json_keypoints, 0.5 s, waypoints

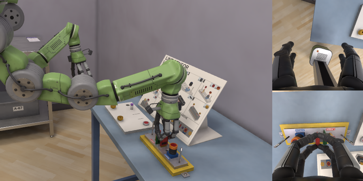R 632 -255 72, -1 1 -100, -13 99 1, 0, tips 19 -5 145, 18 6 145, -18 6 146, -18 -6 146. L 405 337 107, 19 -10 -98, 28 -95 15, 126, tips 18 74 147, 18 -74 147, -18 -74 147, -18 74 147. Base. Camera 231 -1022 598, 31 87 -38, 95 -31 6
{"right": {"points": [632.9, -256.1, 192.0, 633.4, -264.6, 71.9, 630.9, -244.7, 72.2], "thumb": [18.8, -5.2, 145.4], "index": [18.4, 5.8, 145.4], "middle": [-18.4, 5.8, 145.8], "ring": [-18.4, -5.8, 145.6]}, "left": {"points": [382.4, 349.4, 223.8, 426.0, 268.3, 117.8, 384.7, 406.7, 95.6], "thumb": [18.4, 74.0, 146.6], "index": [18.4, -74.1, 146.5], "middle": [-18.4, -74.1, 146.5], "ring": [-18.4, 74.1, 146.5]}, "base": [0.0, 0.0, 0.000]}

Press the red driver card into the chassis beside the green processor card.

{"right": {"points": [632.9, -256.0, 177.7, 633.0, -264.3, 57.5, 630.5, -244.4, 57.8], "thumb": [17.8, 15.8, 133.3], "index": [18.4, -25.2, 125.4], "middle": [-18.4, -25.2, 124.8], "ring": [-18.4, 25.2, 125.6]}, "left": {"points": [383.0, 349.3, 223.7, 426.6, 268.2, 117.6, 385.4, 406.6, 95.4]}, "base": [0.2, 0.1, 0.000]}
